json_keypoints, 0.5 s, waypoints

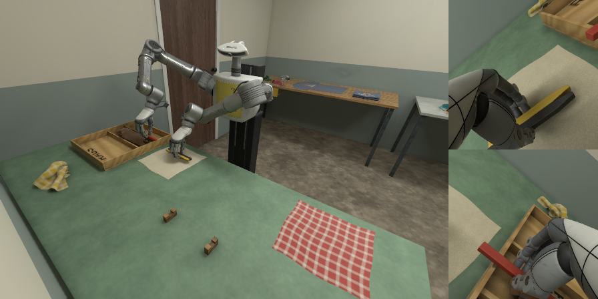R 630 -197 903, 0 0 -100, 100 7 0, 9, tips 16 35 135, 25 61 135, 7 60 135, -11 59 131. L 598 25 854, -1 0 -100, -100 -1 1, 24, tips 16 -34 133, 25 -73 135, 6 -74 135, -12 -73 132. Base. Camera 1195 766 1410, -70 -52 -50, -61 79 3
{"right": {"points": [630.4, -196.6, 1023.5, 615.9, -197.8, 903.5, 644.9, -195.6, 903.5], "thumb": [15.9, 35.2, 135.1], "index": [25.0, 61.1, 135.1], "middle": [6.8, 59.9, 135.1], "ring": [-11.1, 58.7, 131.2]}, "left": {"points": [598.9, 25.3, 974.0, 576.3, 24.9, 854.1, 619.9, 25.5, 853.8], "thumb": [15.9, -33.9, 133.5], "index": [24.7, -73.3, 135.3], "middle": [6.4, -74.2, 135.5], "ring": [-11.9, -72.8, 132.2]}, "base": [0.0, 0.0, 0.000]}

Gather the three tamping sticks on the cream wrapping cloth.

{"right": {"points": [627.8, -196.2, 1022.2, 617.6, -197.2, 902.2, 637.6, -195.8, 902.2], "thumb": [11.9, 53.3, 129.2], "index": [23.5, 53.3, 132.4], "middle": [5.8, 52.5, 131.7], "ring": [-11.1, 57.1, 130.5]}, "left": {"points": [595.8, 13.7, 972.1, 580.7, 13.2, 852.2, 609.5, 13.6, 852.0], "thumb": [16.9, -48.1, 129.5], "index": [23.0, -64.0, 133.5], "middle": [6.3, -72.9, 135.3], "ring": [-11.7, -70.6, 132.0]}, "base": [-0.1, 0.1, 0.000]}
